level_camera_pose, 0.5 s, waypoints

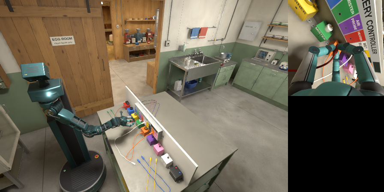R -81 933 933, 77 47 44, 63 -44 -64, 8, tips 0 -11 151, 12 7 151, -10 6 151. Base. Camera 1943, 2 56 83, 100 -3 0
R480733483577547544563456436008t500500500i500500500m500500500 B500500500

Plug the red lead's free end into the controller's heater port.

R490728481582532547557453433014t500521487i475485481m528483478
